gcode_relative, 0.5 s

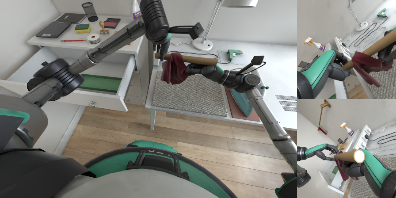R 471 -94 217, -25 96 -10, 97 25 0, 0, tips 15 40 125, 22 51 126, 4 48 125, -13 47 122, -27 49 109. L 509 21 241, 8 1 -100, -99 11 -8, 21, tips 15 -36 123, 21 -71 125, 4 -74 124, -13 -75 122, -27 -70 109. Base. Camera 126 12 534, 48 10 -87, 17 -99 -2

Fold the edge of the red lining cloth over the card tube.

T2 G91 G1 X0.0 Y0.0 Z0.0 A0.0 B0.0 C0.0 S6.3
T2 M100 (thumb) -0.4 -0.3 0.8
T2 M100 (index) 0.5 2.0 -0.1
T2 M100 (ring) 0.0 1.6 0.0
T2 M100 (little) 0.0 2.1 0.1
